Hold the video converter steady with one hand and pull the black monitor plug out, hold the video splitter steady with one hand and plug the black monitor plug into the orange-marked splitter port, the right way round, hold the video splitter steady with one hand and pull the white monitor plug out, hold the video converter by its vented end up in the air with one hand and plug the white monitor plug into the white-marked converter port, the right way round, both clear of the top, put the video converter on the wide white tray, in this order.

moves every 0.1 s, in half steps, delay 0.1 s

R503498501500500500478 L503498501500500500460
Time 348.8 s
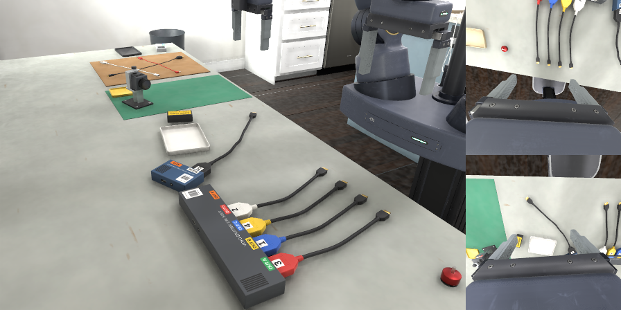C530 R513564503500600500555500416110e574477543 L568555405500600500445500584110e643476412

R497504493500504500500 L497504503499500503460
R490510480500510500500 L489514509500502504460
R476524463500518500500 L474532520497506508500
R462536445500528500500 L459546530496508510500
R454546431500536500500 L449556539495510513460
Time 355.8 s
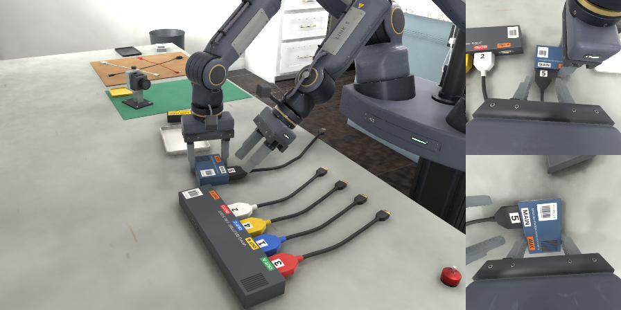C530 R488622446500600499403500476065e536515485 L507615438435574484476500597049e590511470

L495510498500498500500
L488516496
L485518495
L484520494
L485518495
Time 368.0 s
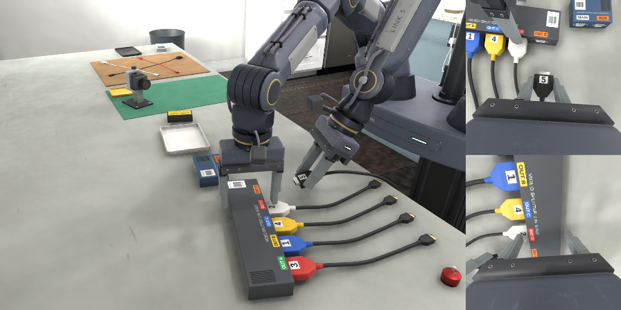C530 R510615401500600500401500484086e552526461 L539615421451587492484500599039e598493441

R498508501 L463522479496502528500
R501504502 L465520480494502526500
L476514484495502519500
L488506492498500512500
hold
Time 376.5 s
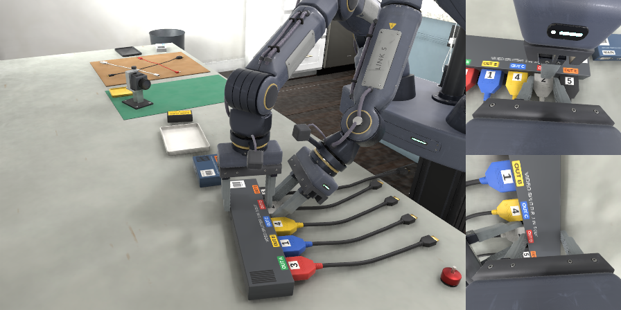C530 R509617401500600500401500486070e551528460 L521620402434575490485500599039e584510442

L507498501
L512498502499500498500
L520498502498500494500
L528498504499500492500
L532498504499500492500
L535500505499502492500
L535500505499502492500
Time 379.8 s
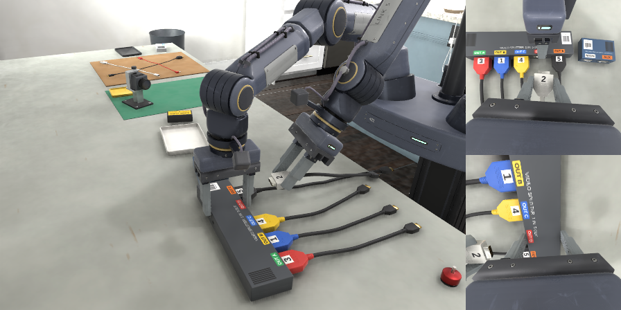C530 R499617400500600500406500465080e547540460 L525607409445582486476500597039e596495442

R503498501
hold
R503500497499500503500
R506500489498500505500
R501498478494496511500
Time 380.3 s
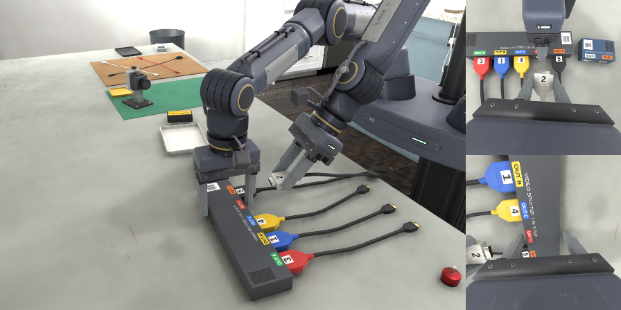C530 R499617399499600500406499465080e547541459 L525607409445582486476500597039e596495442

R491496469491494519500
R480492467490492524500
R465488467488490529500
R467492477490492524500
R473492487492494516500
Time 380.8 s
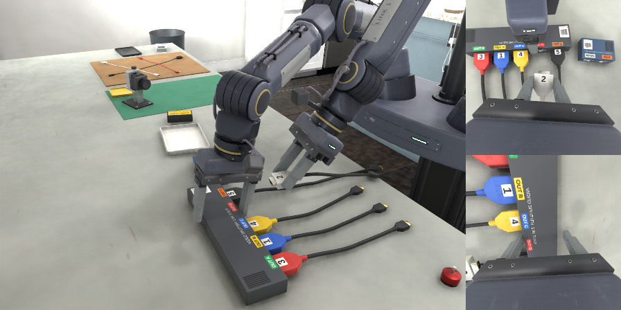C530 R495616391481598491411479459081e551538457 L525607409445582486476500597039e596495442

R485494495
hold
R496498500499500503500
hold
hold
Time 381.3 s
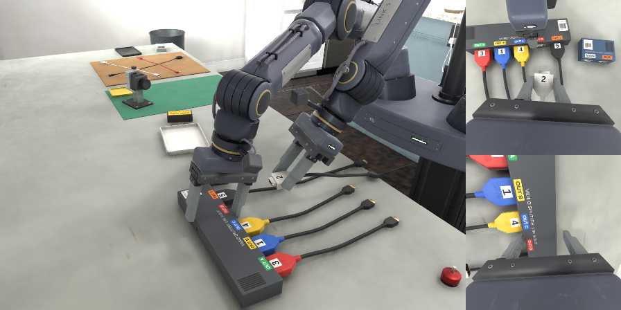C530 R493615390478597489412476458080e551537458 L525607409445582486476500597039e596495442

hold
R499490503 L499506509502498495500e509494433
R499480507498500501500 L490496513502496495500e522490376
R498476516495502498500 L478480509501494497500e529498351
R498478527491502495500 L481478517502494495500e522512382
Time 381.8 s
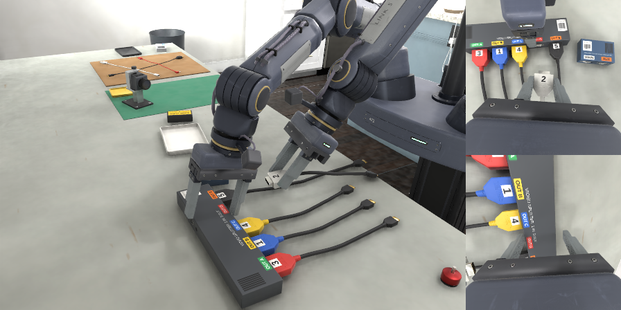C530 R492612391478597488412475459080e550533459 L523607411448584485474500596039e599494423

R499482535492502492500 L477478518502492495500e508518427
R499486544490502491508 L476482525503492492500
R495490571483504485500 L469478528504490490500
R493496598475506478500 L467478531504488490500
R492496610472506475500 L478482525503492492500
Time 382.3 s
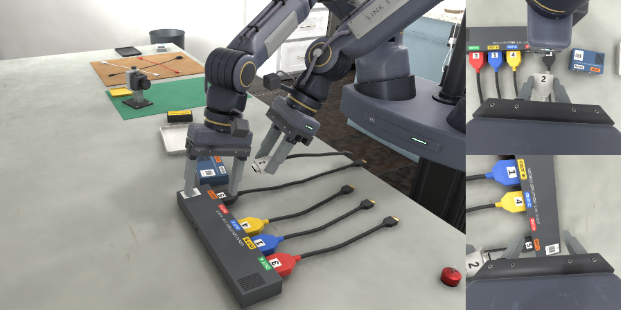C530 R491610407489596476408481465088e543517474 L515601417456588483465500594039e599498412

R494496609472506475500 L489490515502496495500
R495496606473506477500
R493496607473506477500
R492496605473506477500
R493496596475506478500
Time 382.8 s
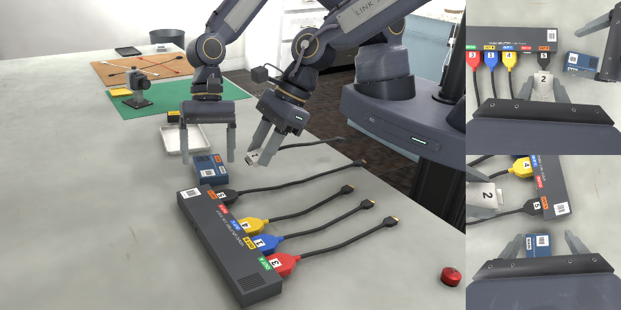C530 R488609434506588453404493473088e530511507 L514600418458589484464500593039e598499412

R497496571481504482500
R499496544486502488500
R501498519
hold
hold
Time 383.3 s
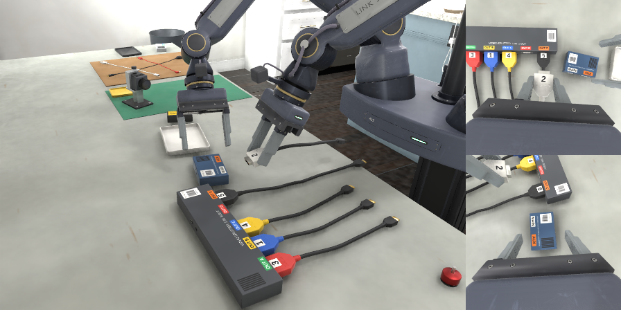C530 R487609445513582444403499476088e527513519 L514600418458589483464500593039e598499412

hold
R503510501499500498500 L501498517500502500500
R504524500497500497500 L500498537500506500500
R505540502497500497500e480538509 L497500566498510501500
R504548500497500497500 L495500591499514503500
R503544501 L496502599501514502500
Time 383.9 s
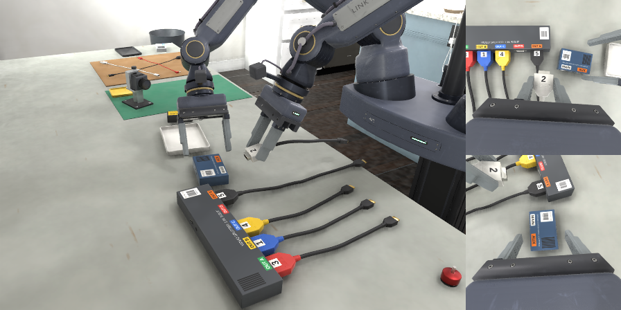C530 R488615445515580442403500476088e524519521 L513600428457589485468500595039e596499419

R502532499498500501500 L498500588501514502500
R502518499 L498500564501510502500
L499498535500506500500
L501498513
hold
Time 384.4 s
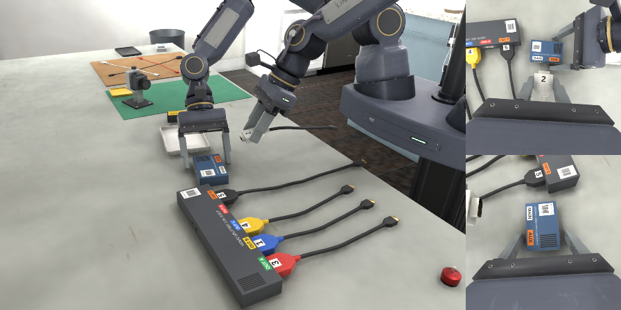C530 R488621445515580441403500476088e522523521 L511601445455589489477500597039e593499426

hold
R504498498500500500460
R504498498500500500460
R502498499500500500460
R503498501500500500465
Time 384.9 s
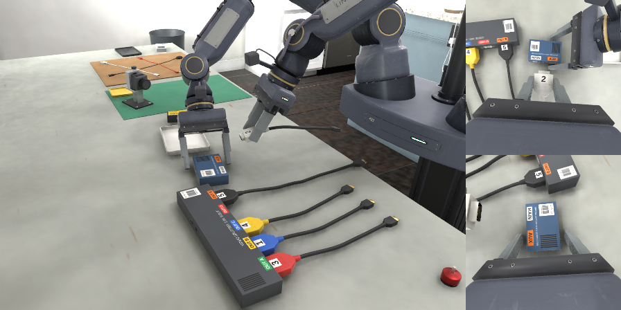C530 R488621445515580441403500476072e522523521 L511601445455589489477500597039e593499426

hold
hold
R502496499
R502488499
R498474501 L499498498501500502500
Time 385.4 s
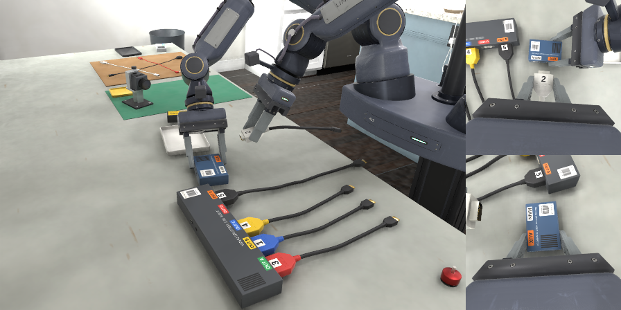C530 R488621445515580441403501476065e522522521 L511601445455589489477500597039e593499426

R491456504500500496500 L492500497500500504500
R482444508502502490500 L481502495499500507500
R467438514503502486500 L468506492496500512500
R460444519504502483500 L463506489497500514500
R469460515503502486500 L471504493498500512500e485516506
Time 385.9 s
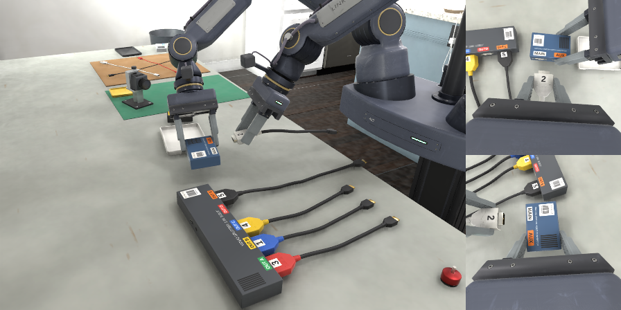C530 R481608448522579443403510477065e523520520 L505602444448585488477500597039e591501429

R482476508502502490500 L482502494e489512500
R494488502 L494498496499500503500e494508500
R500494500
hold
hold
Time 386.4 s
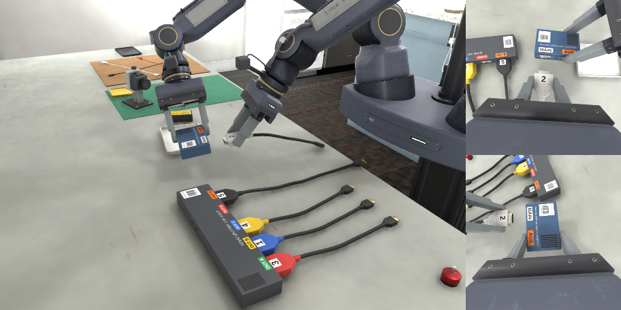C530 R478605449525579444404515478065e523521519 L502602443446583487477500597039e590502429

hold
hold
hold
R504498498 L504498498
hold
hold
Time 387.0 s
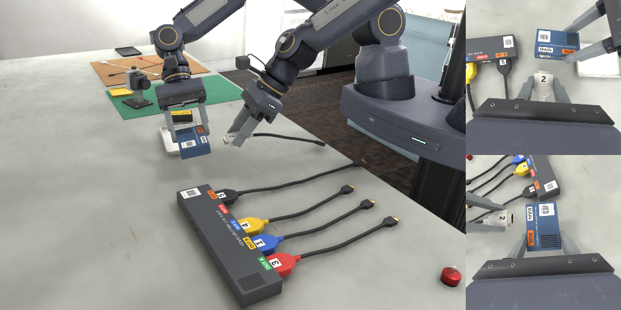C530 R478605449525579444404515478065e523521518 L502603443446583487477500597039e590502429

R502498499 L504498498
hold
L499498498
L492498497
L482498494
L473498492
L470500491
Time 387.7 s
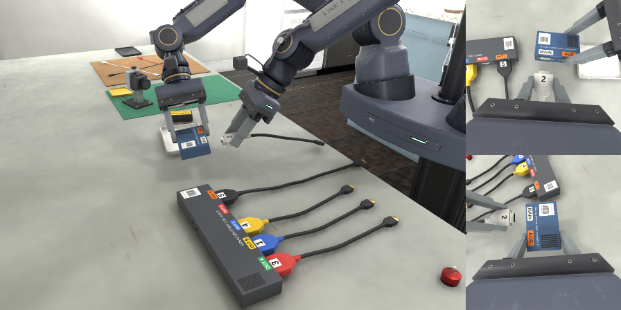C530 R478605449525579444404515478065e523521518 L500603442446583487477500597039e589504428

L475502493
L481500495501502502500
L485498495501504502500
L484500494502506504500
L482500494502508504500
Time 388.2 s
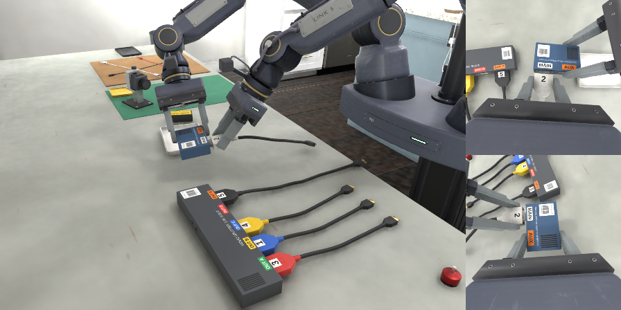C530 R478605449524579444403514478065e523521518 L493603441446583488478500598039e586509426

L478498494500508504500
L475498493500508504500
L477498492500508506500
L480498493
L482496494500504506500
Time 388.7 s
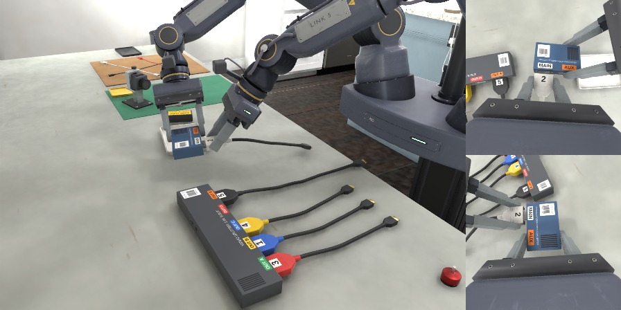C530 R475605450519580443402512484065e523520519 L490604440444582493486499599039e585512422

hold
L488498496499504507500
L488498496499504509500
hold
L491496499
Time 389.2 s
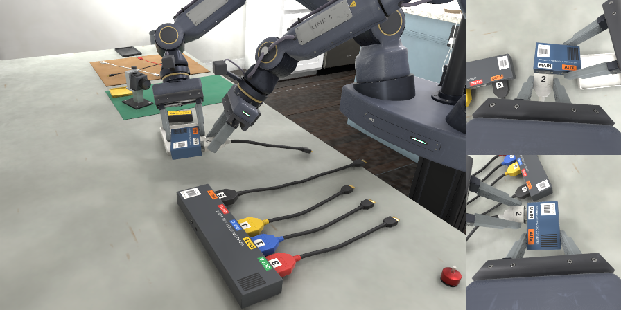C530 R475605450519580443402512484066e523520519 L490604439442581494488499599039e585511421

L499496503501496502500
L511496506501488497500
L516496506500484496500
L513496505500486496500
L510498502499492498500
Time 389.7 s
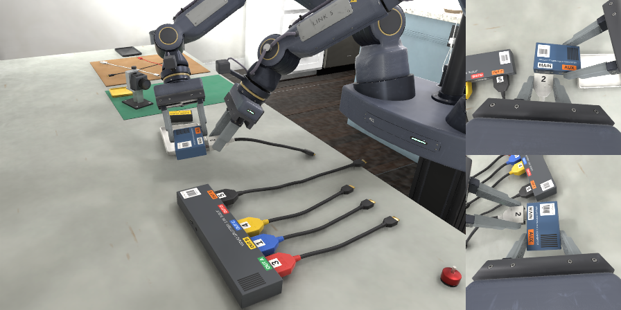C530 R477605449523579444403514480065e523521519 L492603440445583489480499598039e586509425

hold
hold
L500498500500500500500
hold
hold
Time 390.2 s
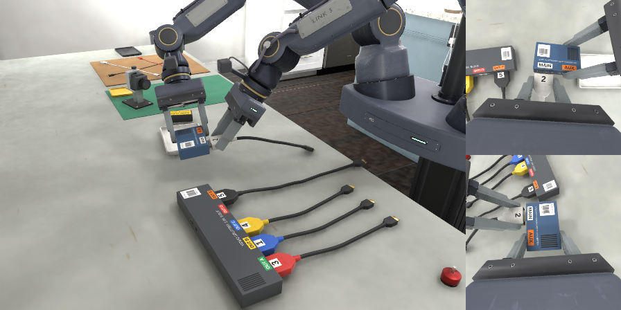C530 R478605449524579444403514479065e523521518 L493603440446583488478500597039e585509426

hold
hold
L507496501
L514496503
L522496506
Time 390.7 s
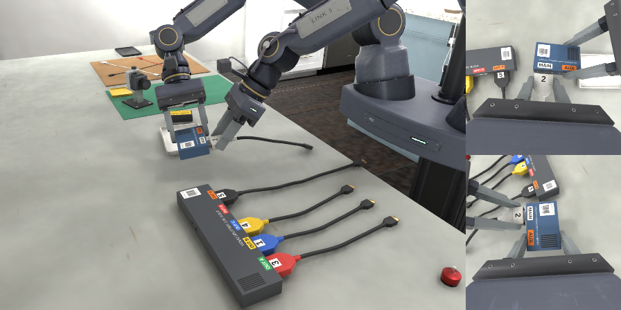C530 R478605449525579444404515478065e523521518 L494603440446583488478500597039e586508426

L531496507
L538494508
L540494507e516476506
L533496506e512484504
L520496502e506494500
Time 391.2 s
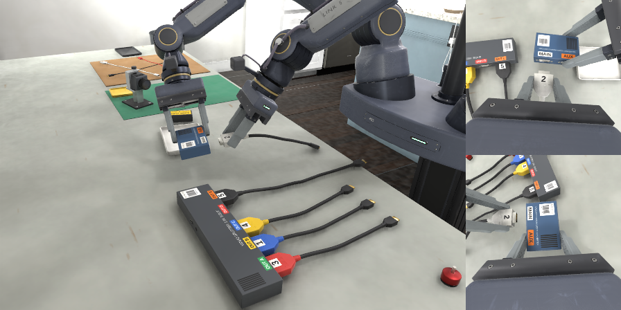C530 R478605449525579444404515478065e523521518 L501602443446583488478500598039e590502429

Le501500497
hold
hold
hold
hold
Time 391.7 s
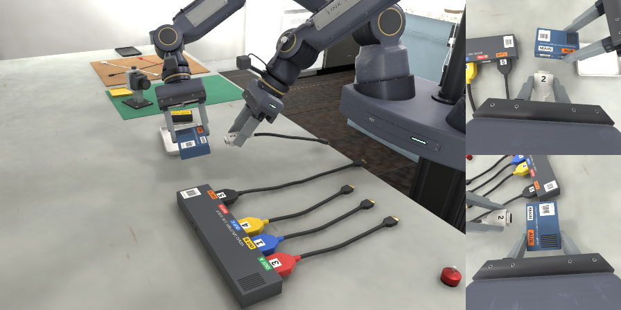C530 R478605449525579444404515478065e523521518 L503602443446583488478500598039e590502429

hold
hold
hold
hold
L502498499
L495498498
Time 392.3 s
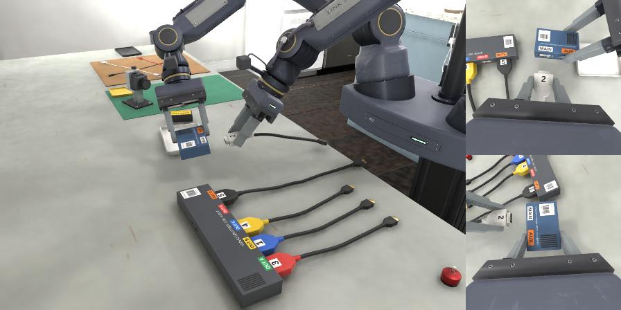C530 R478605449525579444404515478065e523521518 L503602443446583488478500598039e590502429

L485498495
L475500493
L470500491500502500500
L473500492
L478500494
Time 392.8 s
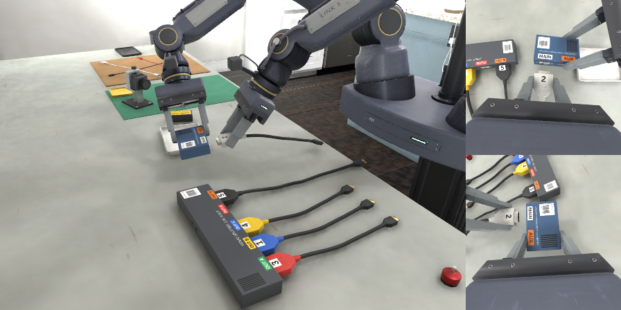C530 R478605449525579444404515478065e523521518 L496602441446583488479500598039e587507426

L482502494
L482500494499502503500
L483498496499506503500
L481498495500508504500
L477498492500508506500
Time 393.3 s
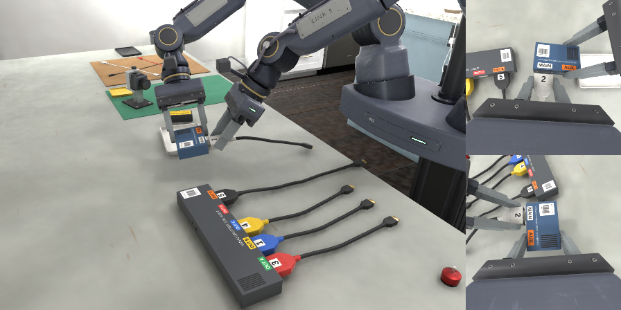C530 R477605449523579443403513480065e523521519 L492603440446583489481501598039e585510424

L476498490500508506500
L479496491500506504500
L482496494500504504500
L485496495500504506500
L490496496500504506500
